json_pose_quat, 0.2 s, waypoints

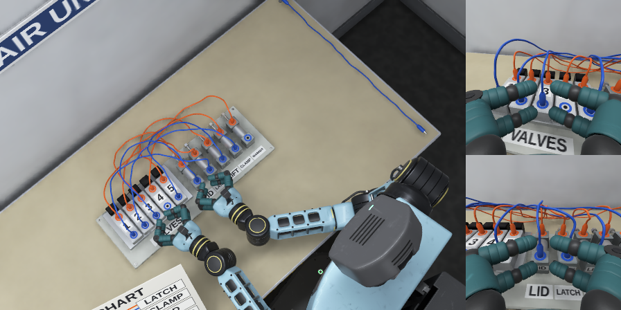R 544 -4 96, 97 -12 -19, -12 -99 -1, 13, tips 19 -14 109, 19 15 109, -19 15 109, -19 -15 109. L 573 152 100, 99 1 -16, 1 -100 0, 13, tips 19 15 109, 19 -15 109, -19 -15 109, -19 14 109. Base. Camera 124 274 1703, 24 -23 -94, -78 -62 -4
{"right": {"position": [0.544, -0.004, 0.096], "rotation": [0.033, 0.771, -0.051, 0.634], "gripper": 0.013, "thumb": [0.019, -0.014, 0.109], "index": [0.019, 0.015, 0.109], "middle": [-0.019, 0.015, 0.109], "ring": [-0.019, -0.015, 0.109]}, "left": {"position": [0.573, 0.152, 0.100], "rotation": [0.006, -0.763, -0.004, -0.646], "gripper": 0.013, "thumb": [0.019, 0.015, 0.109], "index": [0.019, -0.015, 0.109], "middle": [-0.019, -0.015, 0.109], "ring": [-0.019, 0.014, 0.109]}, "base": [0.000, 0.000, 0.000]}

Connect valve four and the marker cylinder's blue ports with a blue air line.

{"right": {"position": [0.526, -0.035, 0.111], "rotation": [-0.022, 0.796, -0.094, 0.598]}, "left": {"position": [0.560, 0.137, 0.140], "rotation": [-0.003, -0.726, 0.035, -0.687]}}
